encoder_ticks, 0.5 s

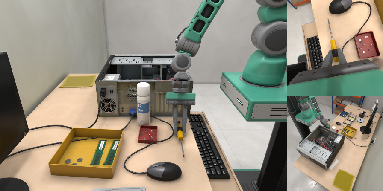R joints 10 11 39 112 -28 19 92, 388 95 19, 2 44 -90, 100 -5 0, 21. Torso joints 532. Camera 521 797 497, 1 -90 -43, -100 -1 -1
2160,2169,2487,3328,1735,2267,3093,21,532

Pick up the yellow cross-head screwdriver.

2167,2008,2394,3413,1697,2420,3178,0,532
